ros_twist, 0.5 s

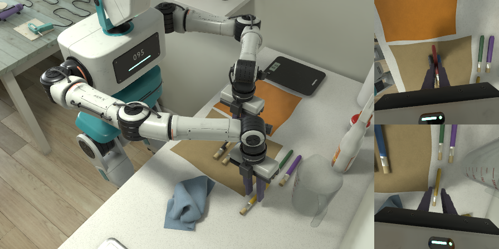R 660 -68 943, 15 1 -99, 99 -6 15, 29. L 496 87 967, 1 0 -100, 100 4 1, 11. Base. Camera 864 -595 1837, -44 51 -74, 77 64 -3

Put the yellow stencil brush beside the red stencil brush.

right_twist: {linear: {x: 0.005, y: 0.000, z: -0.028}, angular: {x: 0.00, y: 0.00, z: 0.00}}
right_gripper: {position: 0.029}
left_twist: {linear: {x: -0.004, y: -0.072, z: -0.033}, angular: {x: 0.00, y: 0.00, z: 0.00}}
left_gripper: {position: 0.000}
cmd_vel: {linear: {x: 0.000, y: 0.000}, angular: {z: 0.000}}
